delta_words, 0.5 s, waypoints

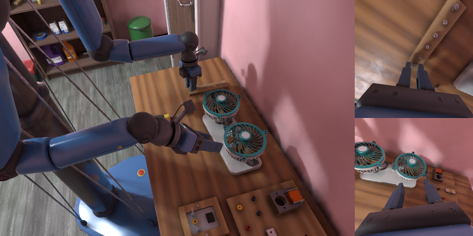R 50 584 389, 77 62 18, 48 -37 -80, 51. L 1 724 787, 0 100 0, 57 0 -82, 19. Base. Camera 768, -6 76 64, 100 8 0

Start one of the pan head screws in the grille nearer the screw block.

R right 0 tipaway 0 L right 1 down 11 tipaway 0 B500500500
